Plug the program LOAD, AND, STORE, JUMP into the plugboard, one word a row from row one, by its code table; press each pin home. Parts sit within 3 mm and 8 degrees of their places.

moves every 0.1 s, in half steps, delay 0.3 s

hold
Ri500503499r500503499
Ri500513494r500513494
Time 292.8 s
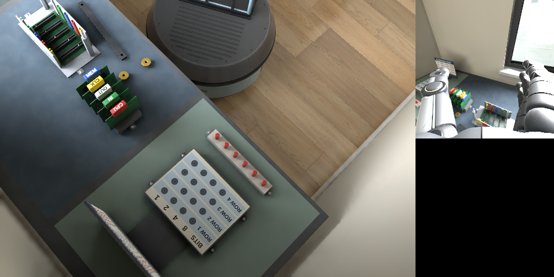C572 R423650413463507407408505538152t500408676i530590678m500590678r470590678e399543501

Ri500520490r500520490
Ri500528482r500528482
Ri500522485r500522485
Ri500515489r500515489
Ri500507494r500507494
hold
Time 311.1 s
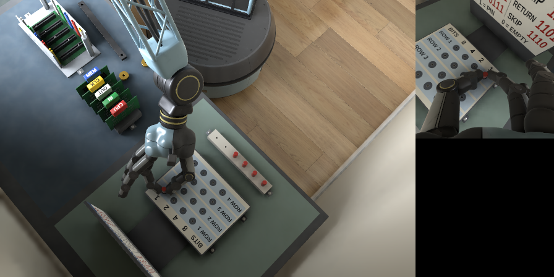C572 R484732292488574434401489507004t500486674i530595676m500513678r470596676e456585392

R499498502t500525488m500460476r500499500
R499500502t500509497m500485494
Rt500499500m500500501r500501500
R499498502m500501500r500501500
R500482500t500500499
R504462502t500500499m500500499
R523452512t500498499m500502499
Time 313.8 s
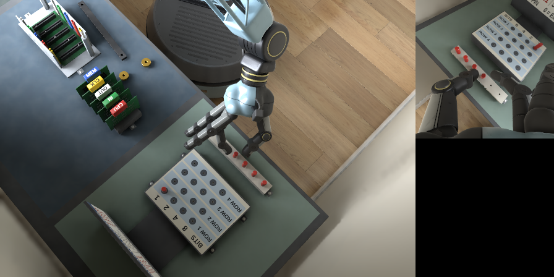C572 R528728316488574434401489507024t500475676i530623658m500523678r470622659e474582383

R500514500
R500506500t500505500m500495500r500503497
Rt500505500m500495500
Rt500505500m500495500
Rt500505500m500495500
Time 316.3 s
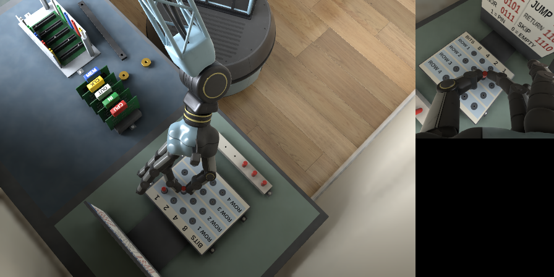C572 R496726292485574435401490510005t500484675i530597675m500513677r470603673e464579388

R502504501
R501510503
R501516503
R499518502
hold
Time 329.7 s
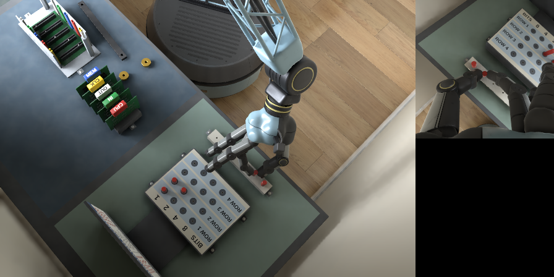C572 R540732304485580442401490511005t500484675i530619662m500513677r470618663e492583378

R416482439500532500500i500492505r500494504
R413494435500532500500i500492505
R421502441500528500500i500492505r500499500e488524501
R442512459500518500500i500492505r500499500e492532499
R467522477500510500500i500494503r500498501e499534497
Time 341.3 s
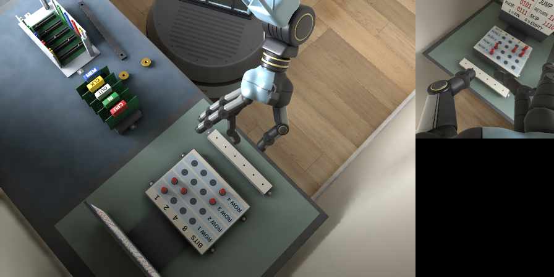C572 R535714321479567429403494523043t500466676i530621660m500532678r470621659e482575381

R561512605485506500500t500487500m500512500
R561514604487504501500t500489500m500510500
R561516604488504501500t500494500
R558516602
R554514596496502500500
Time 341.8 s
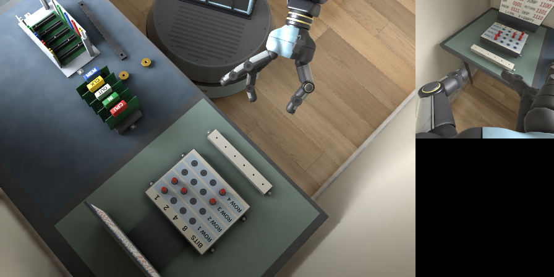C572 R551716347475556421404498529078t500448676i530624657m500549678r470624657e495590378

R545512581496502500500
R535508559
R520506533
hold
hold
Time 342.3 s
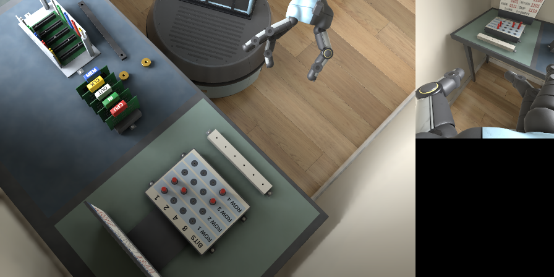C572 R564719371473551418405500531089t500442676i530624657m500555678r470624657e512607377

hold
hold
Rt500495501m500506501
Rt500484503m500517502
Rt500474502m500528501
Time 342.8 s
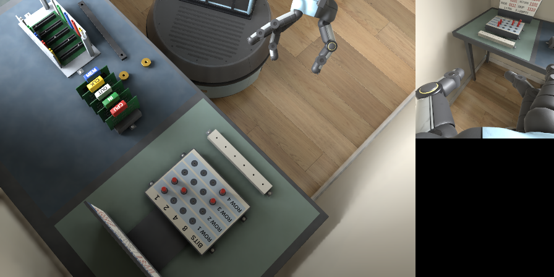C572 R567720375473550418405500531089t500442676i530624657m500555678r470624657e515611378

Rt500471499m500529499
Rt500481498
Rt500488497
hold
Rt500496499
R501498498t500500499m500498500
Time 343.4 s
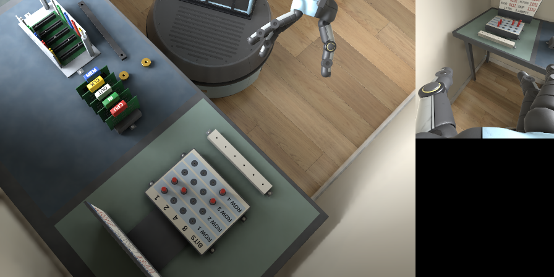C572 R567720375473550418405500531152t500413677i530624657m500588679r470624657e515610378

R512490492495502502500t500505500m500495500e529490498
R524482485489504504500t500509500m500492500e569476498
R542470475483506508500t500510500m500490500e609460500
R553462469480508511500t500511500m500490500e630454507
R560454468477510512500t500509500m500490500e633458515
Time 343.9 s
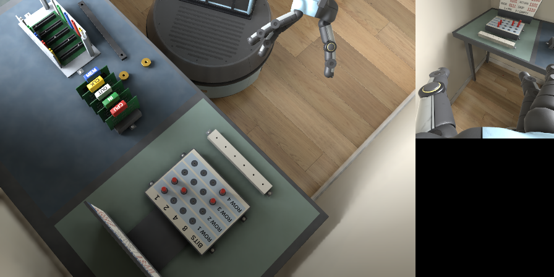C572 R567719374472549417405500532152t500410676i530624657m500588679r470624657e517610378

R561454470475510511500t500507500m500490500
R560454474477510512500t500506499m500490499e595486522
R558456478477510512500t500506499m500490499e607476530
R554458482480508511500t500506500m500490500e611466536
R544468489485506509500t500507500m500490500e592472534
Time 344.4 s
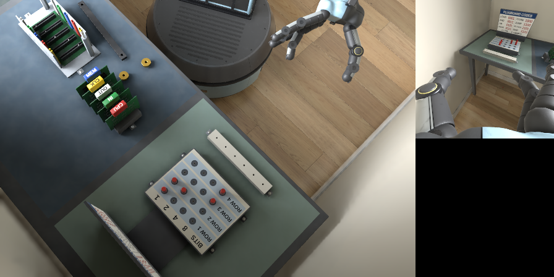C572 R580709367463531412407498538125t500424676i530624657m500572679r470624657e545600380

R525480493491504505500t500508500m500489500e556484522
Rt500509500m500488500
R501496498t500509500m500488498
Rt500509500m500488493
Rt500509500m500488488
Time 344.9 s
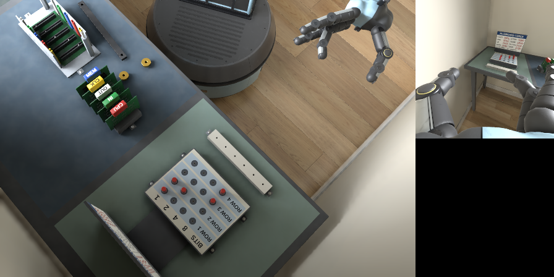C572 R592700363456514411410497544100t500433676i530624657m500557678r470624657e568595387

Rt500509500m500489485
R500506500t500509500m500490489e502506501
R500514500t500509495m500490493e502514501
R500524500t500510490m500490498e502524501
R500530500t500511485m500494499e500530500
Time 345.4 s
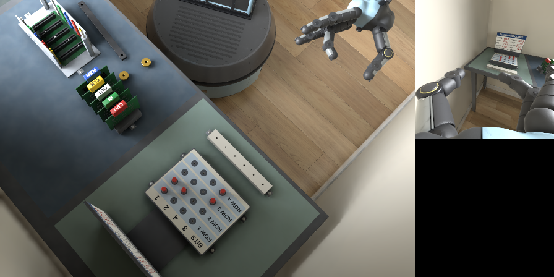C572 R592700362456514411410497544069t500445676i530624657m500537666r470624657e568594387

R497538501t500511486m500495500e500538500
R497544501t500510490e502544501
R500552500t500508495e502552501
R500552500t500507499e502554501
R500550500t500506501e500550500
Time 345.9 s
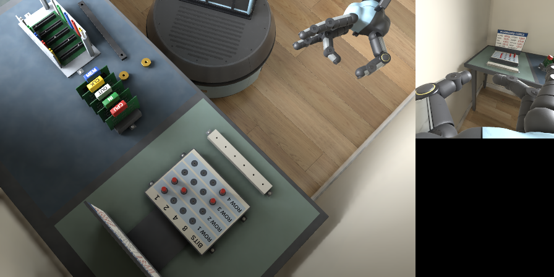C572 R592706362456514411410497544040t500462663i530624657m500525660r470624657e569600387

R500548500t500505501e500548500
R500546500t500504499i500499501m500496498r500499501e500546500
R500544500t500506498i500497503m500491496r500494505e500546500
R500544500t500501500i500501500m500501500r500501500e500544500
R500542500e500544500
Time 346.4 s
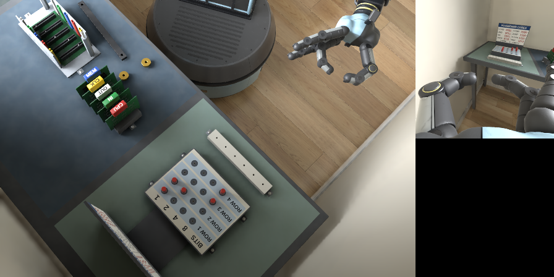C572 R592720362456514411410497544028t500472658i530624657m500524660r470624657e569614387

R498544499i500501499e500544500
R497542501e498544499
R499540502e500542500
R500540500e500540500
R500540500e500542500
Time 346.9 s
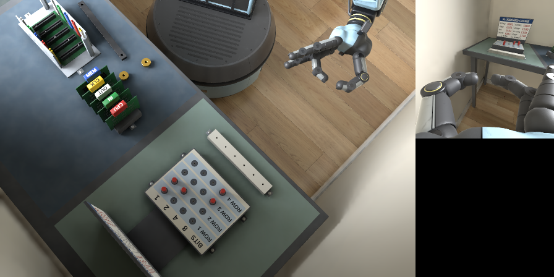C572 R592731362456514411410497544025t500474658i530625657m500523660r470624657e569625387

R500544500e500544500
R500544500e500544500
R500542500e500542500
R500538500e500540500
R500538500e500540500
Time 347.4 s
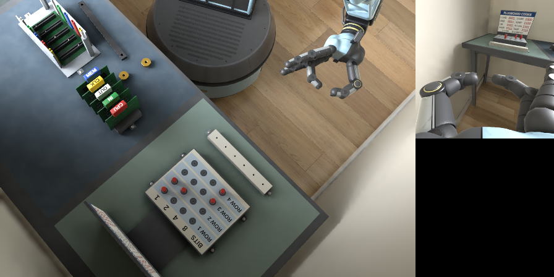C572 R592742362456514411410497544026t500474658i530624657m500524660r470624657e569636387

R500542500e500542500
R497542501e500542500
R497540501e500542500
R500540500e500540500
R500540500e500542500
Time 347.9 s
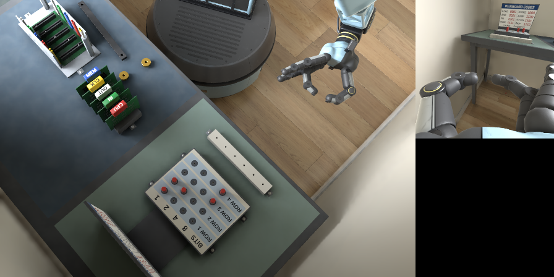C572 R592753362456514411410497544026t500474658i530624657m500524660r470624657e569647387

R500542500e500542500
R500542500e500542500
R500540500e500542500
R500542500e500544500
R500542500e500544500
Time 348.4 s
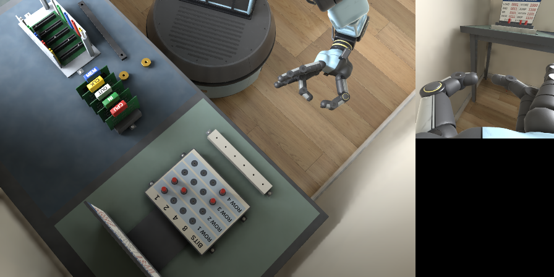C572 R592763362456514411410497544026t500474658i530624657m500524660r470624657e569657387

R500538500e500540500
R499530502e501532498
R497522501e500526500
R498514499e498516499
R500506500
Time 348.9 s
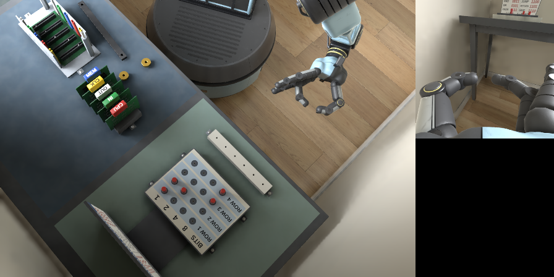C572 R592774362456514411410497544026t500474658i530624657m500524660r470624657e569668387

hold
hold
hold
R497510501505498498500e504496502
R498520505511498494500e505488502
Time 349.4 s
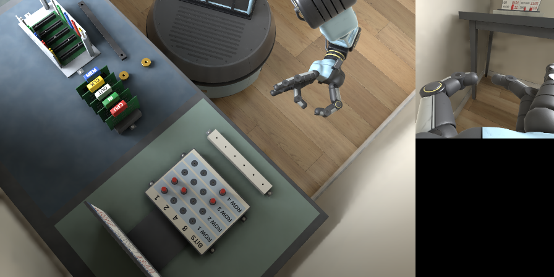C572 R592777362456514411410497544026t500474658i530624657m500524660r470624657e568671387

R496532509519500491500e506476501
R496540514525500489500e507470499
R496546518530500487500e501466498
R497544523531500485500e486470492
R499548528532498486500e466488483
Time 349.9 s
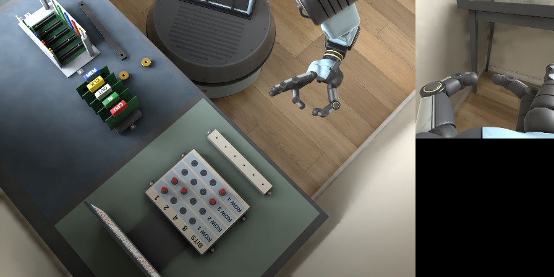C572 R591782364457524413410497543026t500474658i530624657m500524660r470624657e569669387

R500544530532498486500e454494480
R502540534532498486500
R503534532528500486500
R503526528522500490500
R502516521517500492500
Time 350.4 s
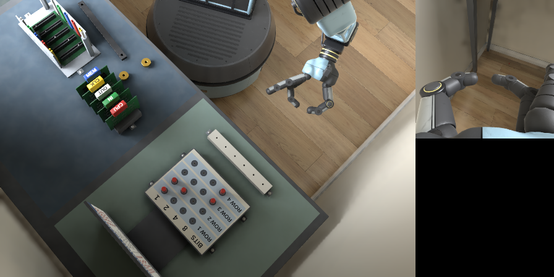C572 R591794371463551422409496541026t500474658i530624657m500524660r470624657e565664385

R501508512
hold
hold
hold
R500502500
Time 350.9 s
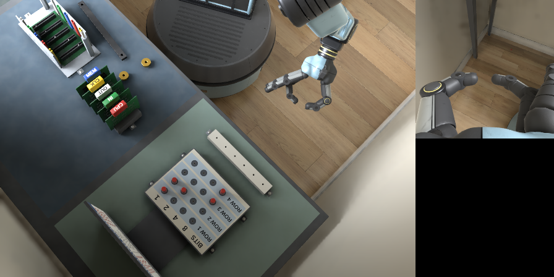C572 R592800376467564431409497541026t500474658i530624657m500524660r470624657e558664382

R500510500e498510499
R500526500e503524499
R498542499e502540501
R500550500e500550500
R500548500e498546499
Re503524499
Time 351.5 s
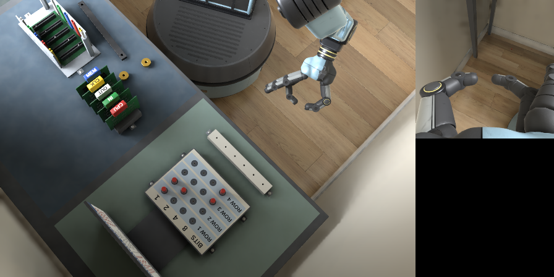C572 R592802376467564431409497541026t500474658i530624657m500524660r470624657e558666382

R500520500e501518498
R499516502e496518498
hold
hold
R500500500
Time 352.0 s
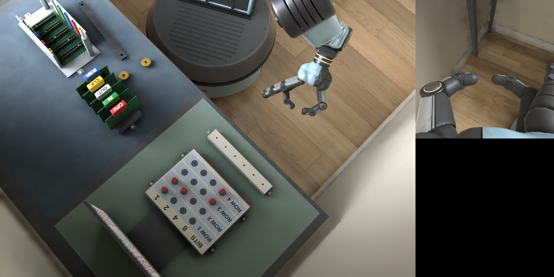C572 R592812376467564431409497541026t500474658i530624657m500524660r470624657e558675383

hold
hold
B496500500
B485500500
B470500500
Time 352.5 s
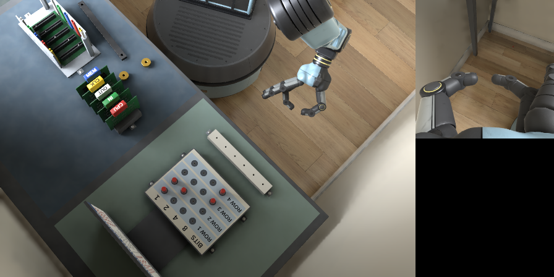C572 R592813376467564431409497541026t500474658i530624657m500524660r470624657e558677382

B456500501
B446500501
B440500501
B437500500
B439500501
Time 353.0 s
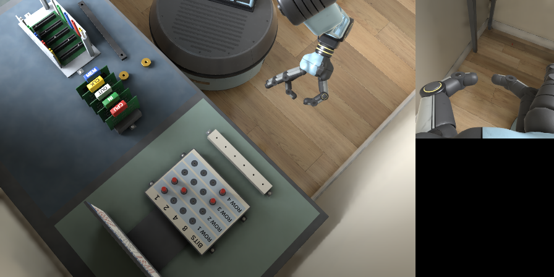C572 R596813389467564431409497541026t500474658i530624657m500524660r470624657e561677393

B444500501
B454500501
B467500500
B482500500
hold
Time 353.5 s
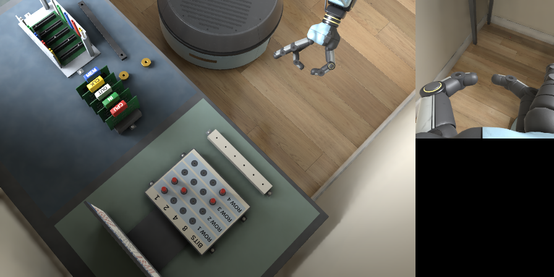C572 R605813418467564430409497540026t500474658i530624657m500524660r470624657e570677422

hold
R496500498
R482500492
R462500483500502500500
R436502472503504499500
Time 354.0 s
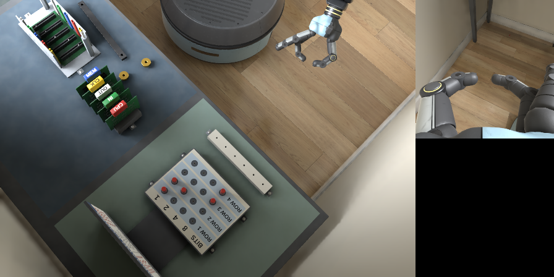C572 R607813424467564430409497540026t500474658i530624657m500524660r470624657e572677431

R418504464
R405504458503504499500
R401504456503504499500
R400504454503504499500
R398504455503504499500
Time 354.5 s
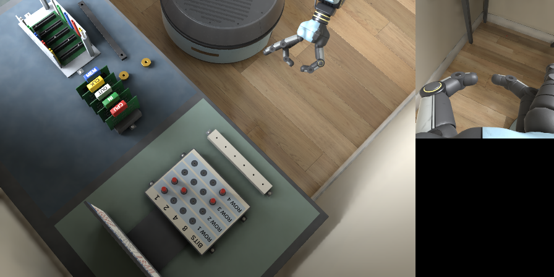C572 R593813418466565432409497542026t500474658i530624657m500524660r470624657e563674428

R398502455503504499500
R398502453503504499500
R399504456503506497500
R401504456503506497500
R399502456503504499500
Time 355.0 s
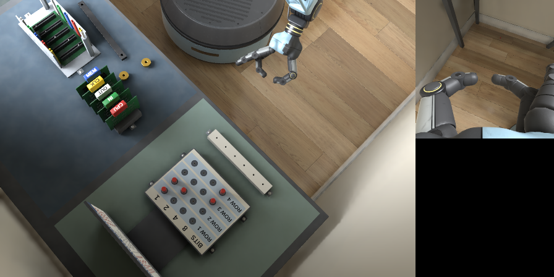C572 R567814406464567434411497545026t500474658i530624657m500524660r470624657e543668424

R399504456503504499500
R398504455503504499500
R400502454503504499500
R406502456503504499500
R414502462503504497500
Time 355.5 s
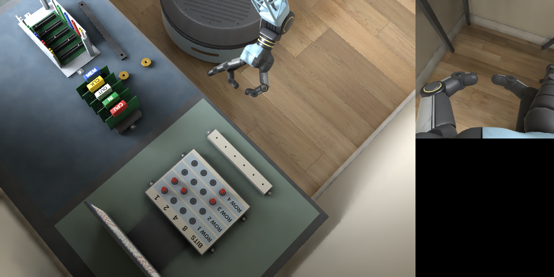C572 R539816394462569438413497549026t500474658i530624657m500524660r470624657e520662425

R429502468
R449500477503502499500
R474500489
hold
R498500499
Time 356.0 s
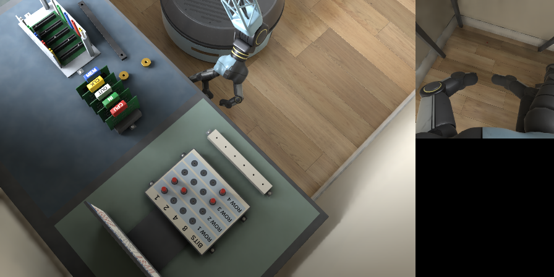C572 R519817385462571440414497551026t500474658i530624657m500524660r470624657e508659427

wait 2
R500504500
R500510500e500512500
R500516500e500518500
R499522502e500524500
R500528500e500530500
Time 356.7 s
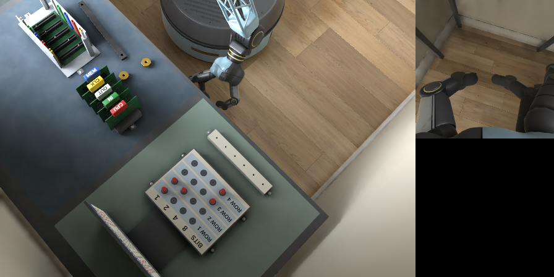C572 R517817384461571441415497552026t500474658i530624657m500524660r470624657e506658428

R500538500e500540500
R500542500e500544500
R500546500e503548499
R500550500e501552498
R500544500e503544499
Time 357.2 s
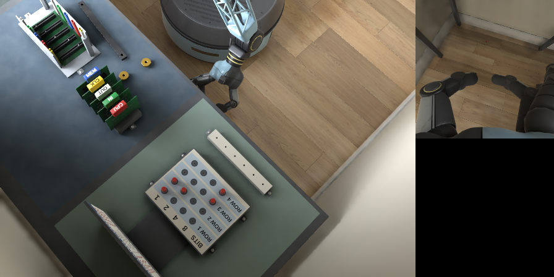C572 R517824384461571441415496552026t500474658i530624657m500524660r470624657e505665427

R499540502e500542500
R501540503e500542500
R500540500e500542500
R500538500e500540500
R500538500e500540500
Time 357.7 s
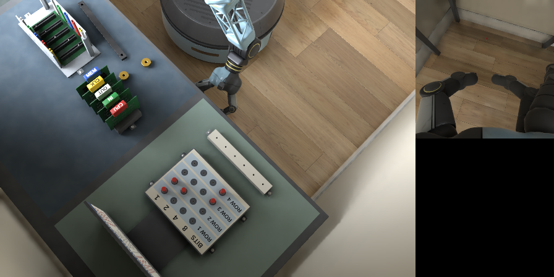C572 R517836385461571441415496552026t500474658i530624657m500524660r470624657e506679427

R500538500e500540500
R500538500e500540500
R500538500e500540500
R500536500e500538500
R500536500e500538500
